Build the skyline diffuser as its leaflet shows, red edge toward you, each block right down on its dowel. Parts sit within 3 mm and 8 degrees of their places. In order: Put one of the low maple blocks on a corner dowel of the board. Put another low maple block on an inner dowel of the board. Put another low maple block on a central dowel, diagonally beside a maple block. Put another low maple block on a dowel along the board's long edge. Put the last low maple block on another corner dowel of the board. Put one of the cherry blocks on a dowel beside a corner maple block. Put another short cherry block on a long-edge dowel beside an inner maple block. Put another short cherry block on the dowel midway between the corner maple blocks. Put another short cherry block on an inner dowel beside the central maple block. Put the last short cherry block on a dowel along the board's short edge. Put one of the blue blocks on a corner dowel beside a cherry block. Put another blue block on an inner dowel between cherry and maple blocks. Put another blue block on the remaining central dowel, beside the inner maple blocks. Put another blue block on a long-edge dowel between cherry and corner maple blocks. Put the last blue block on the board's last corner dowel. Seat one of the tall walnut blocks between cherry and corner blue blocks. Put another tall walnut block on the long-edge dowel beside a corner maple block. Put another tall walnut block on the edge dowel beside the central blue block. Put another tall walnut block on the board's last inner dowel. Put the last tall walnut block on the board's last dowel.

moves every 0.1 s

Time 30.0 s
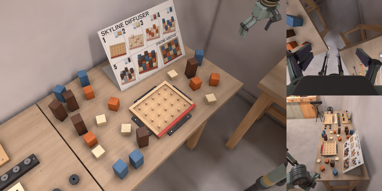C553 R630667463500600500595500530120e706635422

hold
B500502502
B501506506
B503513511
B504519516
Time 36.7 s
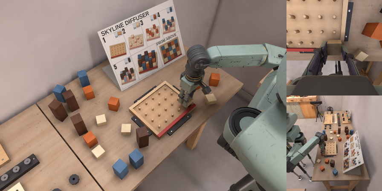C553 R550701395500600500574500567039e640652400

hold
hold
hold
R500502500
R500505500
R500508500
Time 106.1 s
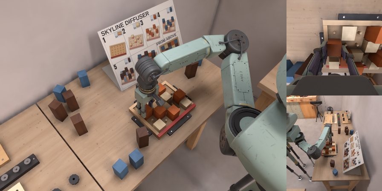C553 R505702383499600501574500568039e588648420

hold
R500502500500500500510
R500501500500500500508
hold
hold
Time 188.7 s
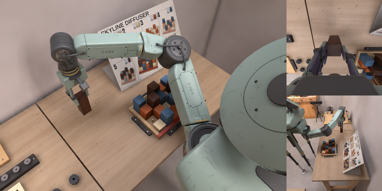C553 R444675381499600501574501567039e531635398

R552485496e546490503
R552484496
R551484496
R552485496
R552486496
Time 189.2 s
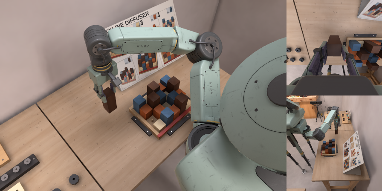C553 R472667379499600501574501567039e557632399

R551485496
R550485497
R552486497e542505492
R550488496e541506490
R548491496e539509490
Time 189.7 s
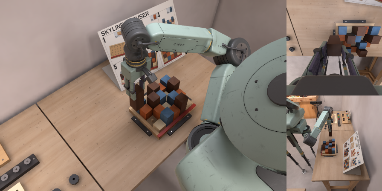C553 R499660376499600501574501567039e580635395

R543496497e538506486
R528502498e529500485
R515506499e518498489
R505506500e508499495
R501504500
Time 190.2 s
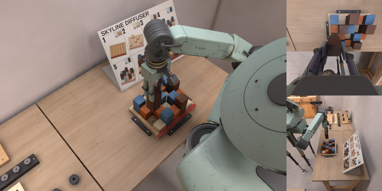C553 R512661375500600500574500567039e594637389

R500502500
R500502500
hold
hold
hold
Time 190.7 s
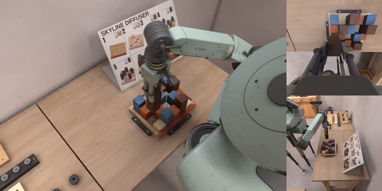C553 R512662375500600500574500567039e594637389

R501501500500499500500
R501505500
R501518500
R500531500
R500541501e507519504
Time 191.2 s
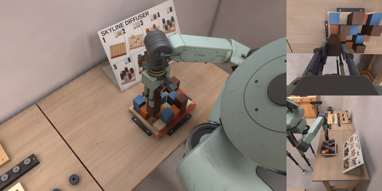C553 R513671375500600500574500568039e595642391

R500545500e509518502
R500539500500500500500e510509497
R500529500e510498492
R500520500e508498494
R501515500e504503498
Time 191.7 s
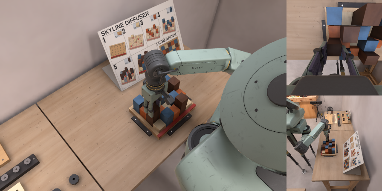C553 R513689375500600500574500568039e600646389

R501508500e503503500
R500503500
hold
hold
R501502500500500500510
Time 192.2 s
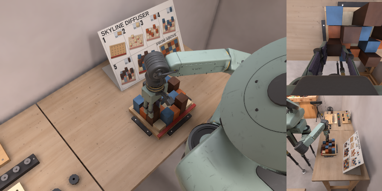C553 R513689375500600500574500568039e600646389

R501501500500500500507
R500500500
hold
hold
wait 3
R500483500500500500533
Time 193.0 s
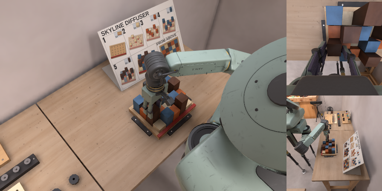C553 R513689375500600500574500568047e600646389

R500466499
R502458498
R503458496e496481493
R503467496e497482492
R502476496
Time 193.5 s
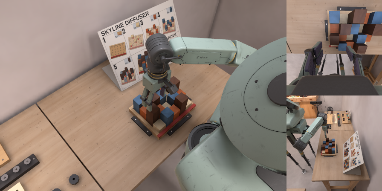C553 R514670374499600500574500568075e599638386

R501488498
R501497499
hold
hold
hold
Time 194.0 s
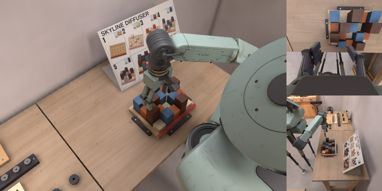C553 R514667373500600500574500568080e598636386

hold
hold
hold
hold
hold
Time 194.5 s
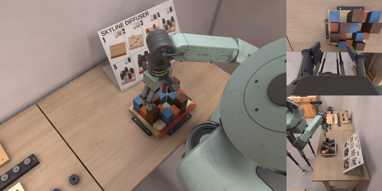C553 R514667373500600500574500568080e598636386

done
